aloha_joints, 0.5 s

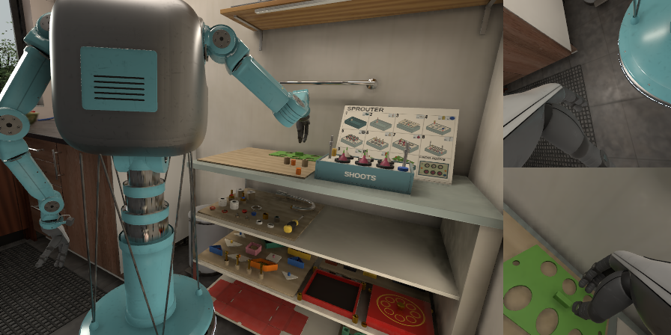R joints 0 48 29 92 37 -69 16, 415 -625 854, 0 0 -100, 83 -56 0, 25, tips 15 27 124, 24 66 126, 7 67 125. L joints -17 27 -38 59 -10 -26 49, 28 340 444, -54 17 -83, -84 -1 54, 96, tips 15 12 123, 21 -106 124, 4 -106 125. Torso joints 292. Base. Camera -840 -263 1007, 97 -10 -23, -9 -100 4
[-0.294, 0.479, -0.655, 1.025, -0.176, -0.447, 0.859, 1.00, 0.015, 0.012, 0.123, 0.021, -0.106, 0.124, 0.004, -0.106, 0.125, -0.008, 0.837, 0.510, 1.604, 0.654, -1.209, 0.285, 0.26, 0.015, 0.027, 0.124, 0.024, 0.066, 0.126, 0.007, 0.067, 0.125, 0.292, 0.000, 0.000, 0.000]

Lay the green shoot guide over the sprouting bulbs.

[-0.294, 0.479, -0.655, 1.025, -0.177, -0.447, 0.859, 1.00, 0.015, 0.012, 0.123, 0.021, -0.106, 0.124, 0.004, -0.106, 0.125, 0.023, 0.831, 0.479, 1.587, 0.625, -1.199, 0.310, 0.26, 0.015, 0.027, 0.124, 0.024, 0.066, 0.126, 0.007, 0.067, 0.125, 0.292, 0.000, 0.000, 0.000]
